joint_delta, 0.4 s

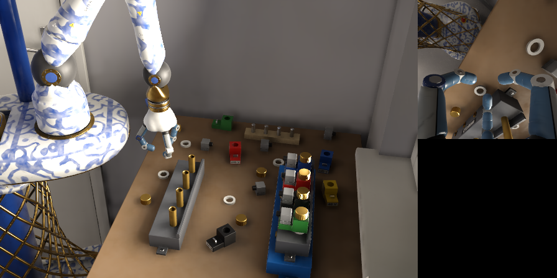R joints 1 26 -2 147 9 7 1, 319 -10 866, 0 1 -100, 97 -22 0, 42, tips 0 -29 133, 25 14 133, -25 14 133. Torso joints 586. Base. Camera 300 -1220 1758, 10 81 -58, 99 -13 0

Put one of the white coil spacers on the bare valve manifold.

R605505489498533498506501t500499500i500500500m500500500 B500500500
